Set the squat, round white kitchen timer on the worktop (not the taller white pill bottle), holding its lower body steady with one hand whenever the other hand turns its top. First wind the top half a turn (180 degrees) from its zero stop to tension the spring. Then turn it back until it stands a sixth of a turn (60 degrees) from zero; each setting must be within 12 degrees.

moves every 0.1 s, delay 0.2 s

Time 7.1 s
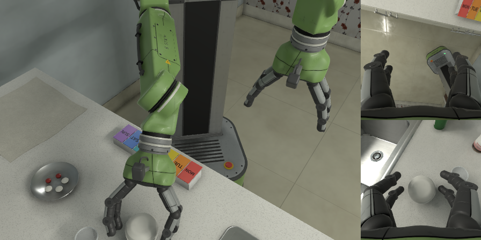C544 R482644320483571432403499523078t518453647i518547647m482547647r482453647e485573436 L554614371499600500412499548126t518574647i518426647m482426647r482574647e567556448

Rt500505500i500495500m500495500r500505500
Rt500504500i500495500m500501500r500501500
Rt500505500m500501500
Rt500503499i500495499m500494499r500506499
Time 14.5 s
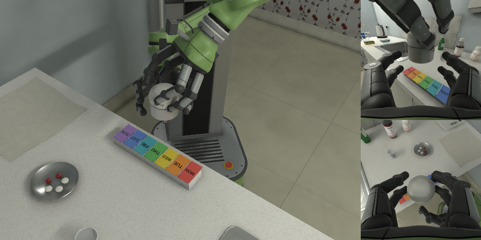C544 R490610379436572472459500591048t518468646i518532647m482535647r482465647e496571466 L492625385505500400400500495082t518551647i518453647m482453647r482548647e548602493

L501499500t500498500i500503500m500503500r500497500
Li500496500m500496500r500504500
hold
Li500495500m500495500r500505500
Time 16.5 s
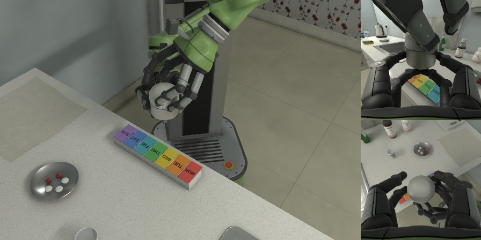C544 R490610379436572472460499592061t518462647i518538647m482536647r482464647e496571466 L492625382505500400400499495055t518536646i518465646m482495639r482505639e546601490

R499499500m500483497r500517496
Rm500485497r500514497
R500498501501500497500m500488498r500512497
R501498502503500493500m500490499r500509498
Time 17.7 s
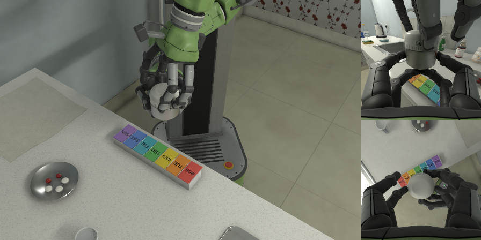C544 R491610379472595488458500591081t518451646i518548647m482538647r482462646e490566461 L492625382505500400400499495054t518535646i518465646m482495639r482505639e547601491

R502503502507495485500m500509500r500492500
R502504503505495490500r500494500
R502503503503496495500
R502501502501498498500
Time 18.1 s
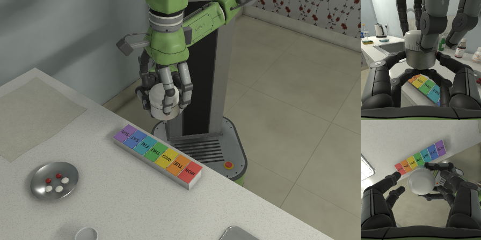C544 R492611380497600498452500588081t518451646i518548647m482547647r482453646e485563457 L492625382505500400400499495054t518535646i518465646m482495639r482505639e547601491

hold
hold
hold
hold
hold
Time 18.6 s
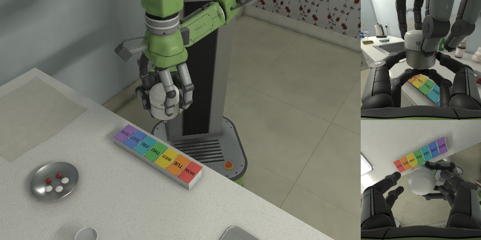C544 R492611380500600500450500587081t518451646i518548647m482549647r482451646e484563456 L492625382505500400400499495054t518535646i518465646m482495639r482505639e547601491

R501500501
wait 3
Rt500507500i500494500m500495500r500506500
R501498501501500500500t500512500i500489500m500489500r500512500
R501498501502500501500t500512500i500488500m500488500r500512500
R501498501502500501500t500511500i500488500m500488500r500512500
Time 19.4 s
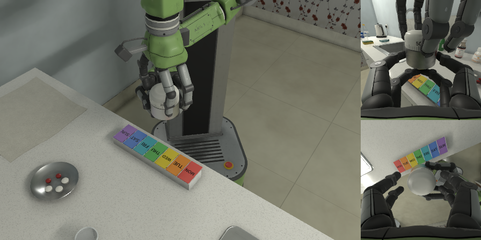C544 R492612380500600500450500587079t518453647i518547647m482548647r482452646e484563456 L492625382505500400400499495054t518535646i518465646m482495639r482505639e547601491

Rt500511500i500488500m500488500r500512500
R501498501501501500500t500507500i500492500m500492500r500508500
Rt500502499i500494499m500495499r500504499
Rt500507498i500487497m500488497r500510498
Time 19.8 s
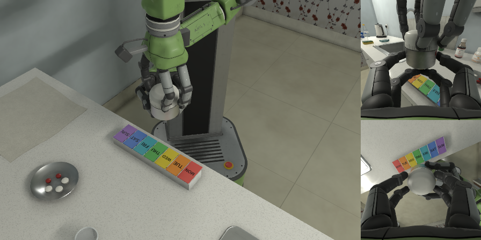C544 R492611380499600502450498587050t518468647i518534647m482534647r482467647e484562454 L492625382505500400400499495054t518535646i518465646m482495639r482505639e547601491

R501499502t500513496i500480494m500480494r500517495
Rm500482495
hold
hold
hold
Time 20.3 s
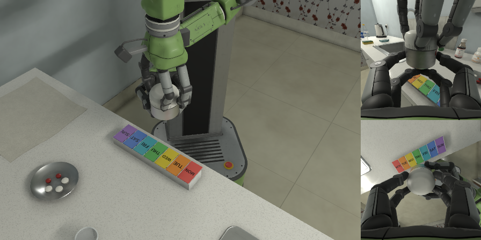C544 R492611380499600503451497587047t519469646i518532646m482531646r482470646e484562454 L492625382505500400400499495054t518535646i518465647m482495639r482505639e547601491

hold
R502498501
R502497501
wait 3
R501498502500508500500
R501498501500517500500
R501498501500531501500
R501498501500542502500
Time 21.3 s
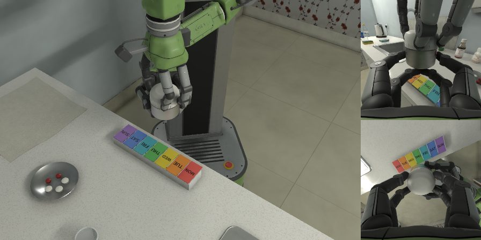C544 R493611380499600503454497589047t519469646i518532646m482531646r482470646e484562454 L492625381505500400400499495054t518535646i518464647m482495639r482505639e547601491

R501498500499550502500
R501498500499552501500
R501498501499553501500
R501498501500553502500
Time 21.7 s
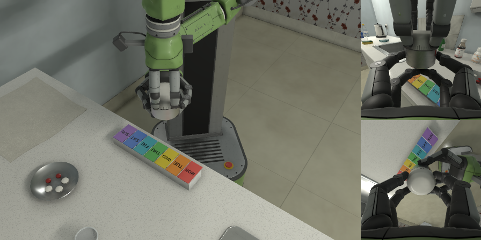C544 R493611380499600503505497600047t519469646i518532646m482531646r482470646e485565453 L492625381504500400400499496054t518535646i518464647m482495639r482505639e547601491

R500497500500553502500e500501496
R500497500500553502500e500497498
R500498501499554501500e499498499
R500499501499553502500
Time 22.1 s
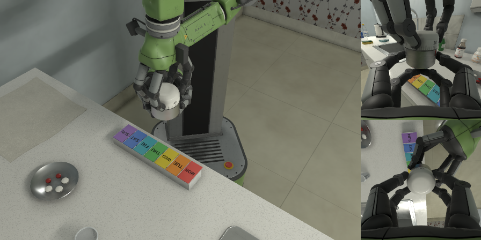C544 R492611379499600504571498570047t519469646i518532646m482531646r482470646e485568452 L492625381504500400400499496054t518535646i518464647m482495639r482505639e547601491

R500498501499553502500e500501497
R500497501499553502500e500497499
R500498501499554501500e499498498
R500498501499553502500e499500498
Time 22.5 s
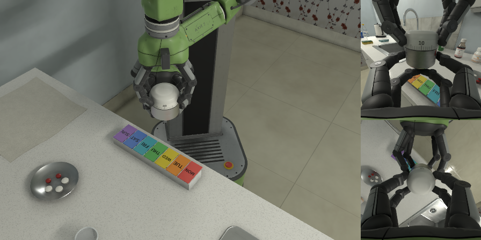C544 R492611379499600503600500503047t519469646i518531646m482531646r482470646e485568452 L492625381504500400400499496054t518535646i518464647m482495639r482505639e547600490

R500497501499552502500e500500498
R500497501499548502500
R500498502499539501500e499500499
R500498501500527501500
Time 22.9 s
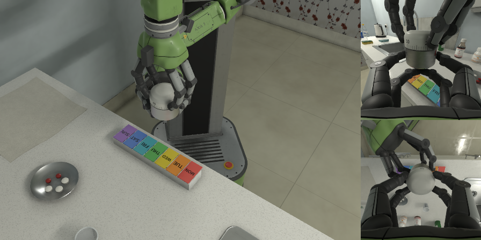C544 R492611379500600503576502435047t519468646i518531646m482531646r482470646e484568452 L492625381504500400400499496054t518535646i518464647m482495639r482505639e547600490

R500497501500514501500
hold
R501498501499501500500
hold
